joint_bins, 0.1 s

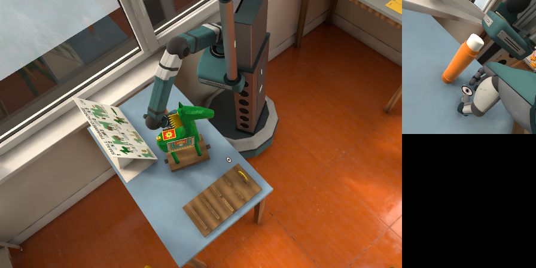R joints -77 53 84 81 -172, 182 426 716, 8 -5 -100, -34 -94 2, 17, tips 17 24 106, 17 69 108, 6 43 74. Torso joints 498. Base. Camera -455 1047 2108, 30 -38 -88, -91 -39 -14

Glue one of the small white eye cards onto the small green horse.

128 128 128 128 128 44 128 128 128 128 128 128 128 128 128 128 128 128 128
